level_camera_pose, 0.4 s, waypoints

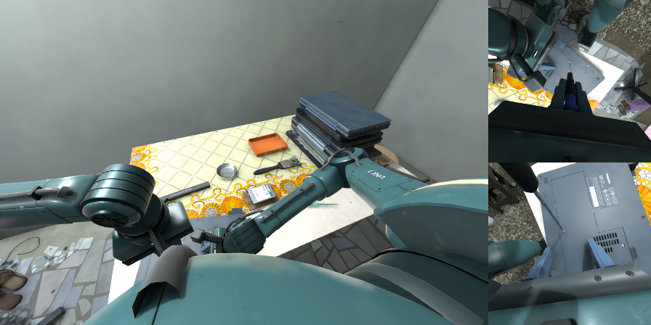R -111 533 129, -57 82 -5, -10 -1 99, 66. L -153 382 119, -1 100 1, -86 0 -51, 17. Base. Head -20 45. Camera 573, 0 71 71, 100 0 0
R472633282443582495490499599066 L462596280499600501414500449017 B500500500 E500500

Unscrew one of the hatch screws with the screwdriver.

R472634282443582495490499600066 L462596280500600500410499543000
